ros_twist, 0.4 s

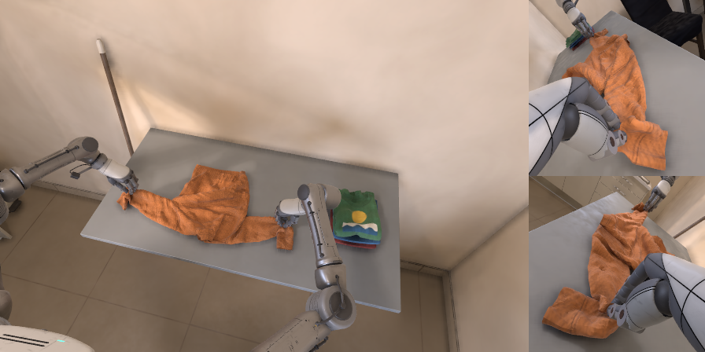R 701 -312 50, -1 3 -100, 3 100 3, 0, tips 19 52 132, 17 65 136, 5 57 134, -11 56 132. L 700 323 58, 0 -4 -100, -4 100 -4, 0, tips 18 -49 131, 19 -64 136, 6 -60 135, -11 -55 131. Base. Camera 99 -358 1104, 60 13 -79, 23 -97 1

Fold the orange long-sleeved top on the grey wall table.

right_twist: {linear: {x: 0.004, y: -0.002, z: -0.029}, angular: {x: 0.00, y: 0.00, z: 0.00}}
right_gripper: {position: 0.000}
right_thumb: {thumb_x: 0.000, thumb_y: 0.000, thumb_z: 0.000}
right_index: {index_x: 0.000, index_y: 0.000, index_z: 0.000}
right_middle: {middle_x: 0.000, middle_y: 0.000, middle_z: 0.000}
right_ring: {ring_x: 0.000, ring_y: 0.000, ring_z: 0.000}
left_twist: {linear: {x: 0.004, y: 0.004, z: -0.033}, angular: {x: 0.00, y: 0.00, z: -0.02}}
left_gripper: {position: 0.000}
left_thumb: {thumb_x: 0.000, thumb_y: 0.000, thumb_z: 0.000}
left_index: {index_x: 0.000, index_y: 0.000, index_z: 0.000}
left_middle: {middle_x: 0.000, middle_y: 0.000, middle_z: 0.000}
left_ring: {ring_x: 0.000, ring_y: 0.000, ring_z: 0.000}
cmd_vel: {linear: {x: 0.000, y: 0.000}, angular: {z: 0.000}}
